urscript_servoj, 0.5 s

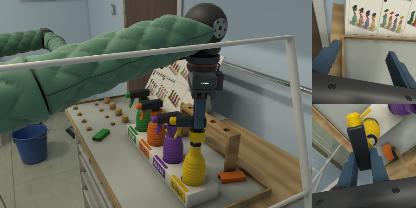R joints 102 47 -89 75 -85 101 -143, 916 -408 221, -1 0 -100, 15 99 -1, 21. L joints 86 68 -94 137 17 -76 -91, 715 296 113, 91 10 -40, 12 -99 1, 78. Torso joints 568. Base. Camera 751 -969 498, 11 92 -38, 99 -12 0
servoj([1.7729, 0.8151, -1.5525, 1.3075, -1.4834, 1.7668, -2.4884]) # right
rq_move(207) # right
servoj([1.5070, 1.1805, -1.6367, 2.3938, 0.2952, -1.3229, -1.5960]) # left
rq_move(74) # left
set_torso([0.568])
set_base([0.000, 0.000, 0.0000])

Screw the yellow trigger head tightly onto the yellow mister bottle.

servoj([1.7532, 0.8090, -1.5483, 1.3269, -1.4875, 1.7404, -2.4637]) # right
rq_move(255) # right
